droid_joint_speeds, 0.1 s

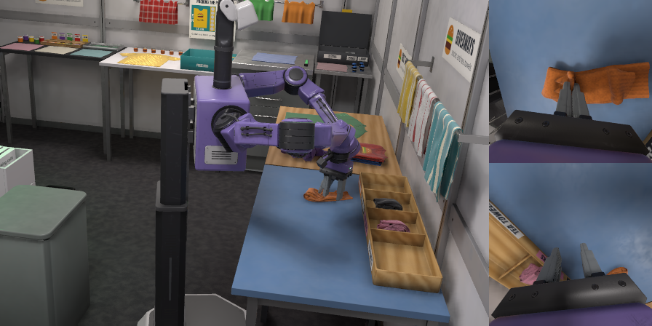R joints 125 61 52 124 -54 -90 33, 415 -233 947, 0 -1 -100, -77 64 0, 38. L joints 104 4 46 77 -24 -84 -33, 463 47 831, -32 11 -94, 89 -30 -34, 5. Torso joints 744. Base. Camera -108 -1856 1709, 13 92 -37, 99 -11 6

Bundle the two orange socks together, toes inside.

[0.00, 0.00, 0.00, 0.00, 0.00, 0.00, 0.00, 0.59, 0.00, 0.00, 0.00, 0.00, 0.00, 0.00, 0.00, 1.00, 0.000, 0.000, 0.000, 0.00]
